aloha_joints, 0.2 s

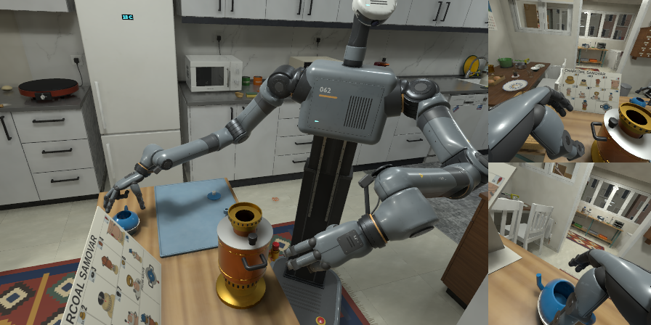R joints -9 34 25 79 36 -38 22, 456 -664 106, 31 9 -95, 66 -73 15, 96, tips 17 -13 122, 29 107 123, 6 107 125, -13 40 66. L joints 57 35 -44 80 90 -57 18, 663 -7 324, -36 -53 -77, -83 56 0, 60, tips 16 -9 124, 27 -85 125, 6 -86 124, -13 -41 66. Torso joints 816. Base. Camera 1160 7 781, -84 -27 -47, -33 94 5
[0.999, 0.612, -0.762, 1.394, 1.572, -0.998, 0.318, 0.63, 0.016, -0.009, 0.124, 0.027, -0.085, 0.125, 0.006, -0.086, 0.124, -0.013, -0.041, 0.066, -0.166, 0.592, 0.443, 1.381, 0.627, -0.662, 0.391, 1.00, 0.017, -0.013, 0.122, 0.029, 0.107, 0.123, 0.006, 0.107, 0.125, -0.013, 0.040, 0.066, 0.816, 0.000, 0.000, 0.000]

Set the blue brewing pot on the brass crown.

[0.999, 0.612, -0.762, 1.393, 1.573, -0.998, 0.316, 0.63, 0.016, -0.009, 0.124, 0.027, -0.085, 0.125, 0.006, -0.086, 0.125, -0.013, -0.041, 0.065, -0.161, 0.587, 0.442, 1.372, 0.615, -0.653, 0.394, 1.00, 0.016, -0.012, 0.122, 0.030, 0.107, 0.123, 0.006, 0.107, 0.125, -0.013, 0.040, 0.066, 0.816, 0.000, 0.000, 0.000]
